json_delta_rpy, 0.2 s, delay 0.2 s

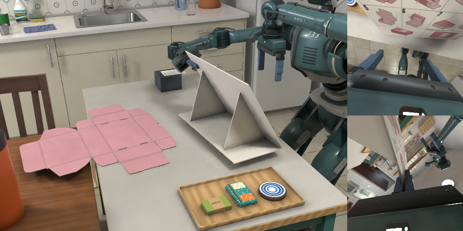R 554 -31 1048, -16 99 0, -85 -14 51, 3. L 371 191 1067, 0 0 -100, 0 -100 0, 110. Base. Camera 1000 1309 1515, -22 -87 -43, -96 27 -4

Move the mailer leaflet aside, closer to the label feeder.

{"right": {"position": {"x": 3.8, "y": -7.6, "z": 4.7}, "rotation": {"roll": 0.6, "pitch": 0.3, "yaw": -1.6}, "grip": 0.00}}
